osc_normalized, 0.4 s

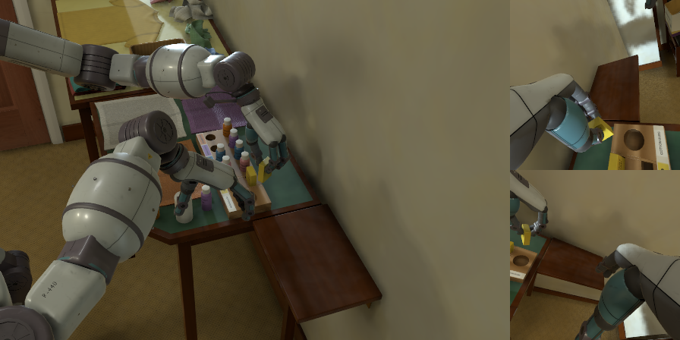R 599 -309 234, 0 0 -100, 96 -28 0, 119, tips 21 -14 152, 30 130 154, 6 130 155. L 798 -105 137, 2 -3 -100, -53 85 -4, 13, tips 22 -42 153, 30 -76 154, 5 -76 154. Base. Camera 379 -1128 1134, 26 68 -68, 94 -33 3

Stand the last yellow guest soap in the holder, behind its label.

[0.000, 0.000, 0.000, 0.000, 0.000, 0.000, -1.00, 0.000, 0.000, 0.000, 0.000, 0.000, 0.000, 0.000, 0.000, 0.000, -0.117, 0.075, -0.003, -0.002, 0.001, 0.404, 1.00, 0.000, 0.000, 0.000, 0.000, 0.000, 0.000, 0.000, 0.000, 0.000, 0.000, 0.000, 0.000]
